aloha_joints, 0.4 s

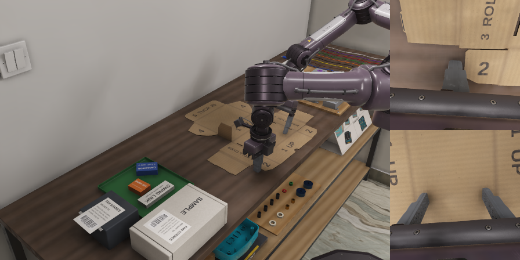R joints 95 30 -125 93 -39 11 69, 496 -68 17, 3 35 -94, 100 -8 0, 88. L joints 96 44 -123 109 -61 -5 -36, 416 198 14, 1 0 -100, -15 -99 0, 0. Torso joints 742. Base. Camera -77 1151 823, 53 -66 -53, -79 -62 -1
[1.680, 0.762, -2.151, 1.905, -1.061, -0.088, -0.622, 0.00, 1.662, 0.522, -2.179, 1.620, -0.675, 0.185, 1.211, 0.80, 0.742, 0.000, 0.000, 0.000]

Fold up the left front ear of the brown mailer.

[1.667, 0.743, -2.143, 1.888, -1.061, -0.087, -0.617, 0.00, 1.636, 0.507, -2.188, 1.594, -0.660, 0.181, 1.202, 0.80, 0.741, 0.000, 0.000, 0.000]
